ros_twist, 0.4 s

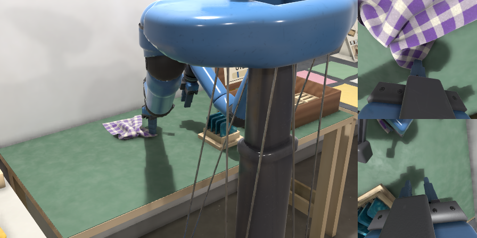R 567 -216 922, 28 0 -96, 92 -29 27, 34. L 596 -54 814, -1 4 -100, 39 -92 -4, 0. Base. Camera -880 863 1678, 74 -53 -42, -59 -81 -1

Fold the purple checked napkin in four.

right_twist: {linear: {x: 0.010, y: -0.054, z: 0.007}, angular: {x: 0.01, y: -0.02, z: -0.03}}
right_gripper: {position: 0.034}
left_twist: {linear: {x: -0.033, y: -0.034, z: 0.000}, angular: {x: 0.00, y: 0.00, z: 0.00}}
left_gripper: {position: 0.000}
cmd_vel: {linear: {x: 0.000, y: 0.000}, angular: {z: 0.000}}
